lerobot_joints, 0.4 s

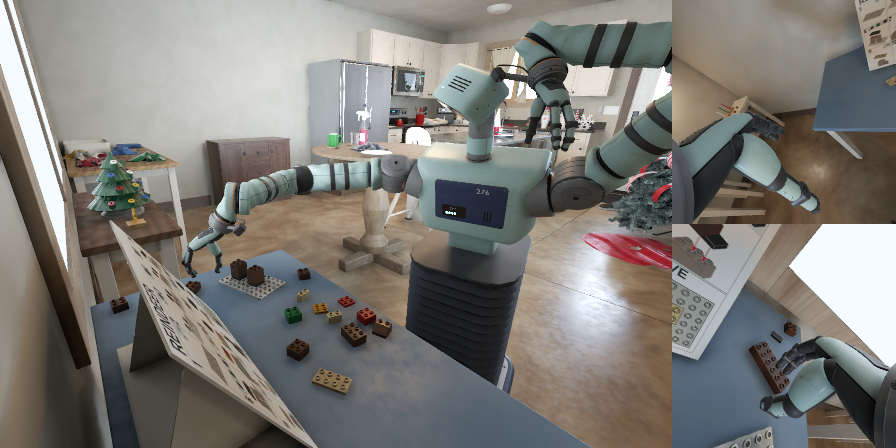R joints 72 76 -46 76 79 -84 84, 672 -487 809, 0 0 -100, 78 -63 -1, 42, tips 13 12 104, 20 67 105, 6 67 105. L joints 170 72 -82 123 -122 155 -129, 330 151 1136, 0 0 -100, -82 -57 0, 81, tips 13 10 103, 18 -89 104, 3 -90 105. Torso joints 103. Base. Camera 1060 188 1194, -77 -54 -34, -58 82 0
{"right_j1.pos": 71.5, "right_j2.pos": 76.1, "right_j3.pos": -46.1, "right_j4.pos": 75.8, "right_j5.pos": 78.9, "right_j6.pos": -84.4, "right_j7.pos": 83.8, "right_grip.pos": 52, "right_thumb_x.pos": 12.8, "right_thumb_y.pos": 11.9, "right_thumb_z.pos": 104.2, "right_index_x.pos": 20.3, "right_index_y.pos": 66.6, "right_index_z.pos": 105.3, "right_middle_x.pos": 5.6, "right_middle_y.pos": 66.7, "right_middle_z.pos": 105.4, "left_j1.pos": 170.0, "left_j2.pos": 71.9, "left_j3.pos": -81.7, "left_j4.pos": 123.4, "left_j5.pos": -122.2, "left_j6.pos": 154.6, "left_j7.pos": -128.7, "left_grip.pos": 100, "left_thumb_x.pos": 12.7, "left_thumb_y.pos": 10.3, "left_thumb_z.pos": 103.3, "left_index_x.pos": 17.8, "left_index_y.pos": -89.0, "left_index_z.pos": 104.3, "left_middle_x.pos": 3.4, "left_middle_y.pos": -89.5, "left_middle_z.pos": 105.2, "t1.pos": 103.3, "forward.pos": 0.0, "left.pos": 0.0, "turn_left.pos": 0.0}

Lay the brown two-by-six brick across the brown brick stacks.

{"right_j1.pos": 79.2, "right_j2.pos": 63.7, "right_j3.pos": -48.9, "right_j4.pos": 53.5, "right_j5.pos": 71.8, "right_j6.pos": -87.4, "right_j7.pos": 90.3, "right_grip.pos": 52, "right_thumb_x.pos": 12.9, "right_thumb_y.pos": 11.7, "right_thumb_z.pos": 104.2, "right_index_x.pos": 20.4, "right_index_y.pos": 66.8, "right_index_z.pos": 105.4, "right_middle_x.pos": 5.6, "right_middle_y.pos": 66.8, "right_middle_z.pos": 105.4, "left_j1.pos": 170.0, "left_j2.pos": 71.9, "left_j3.pos": -81.7, "left_j4.pos": 123.4, "left_j5.pos": -122.1, "left_j6.pos": 154.6, "left_j7.pos": -128.7, "left_grip.pos": 100, "left_thumb_x.pos": 12.7, "left_thumb_y.pos": 10.3, "left_thumb_z.pos": 103.3, "left_index_x.pos": 17.8, "left_index_y.pos": -89.0, "left_index_z.pos": 104.3, "left_middle_x.pos": 3.4, "left_middle_y.pos": -89.5, "left_middle_z.pos": 105.2, "t1.pos": 103.3, "forward.pos": 0.0, "left.pos": 0.0, "turn_left.pos": 0.0}
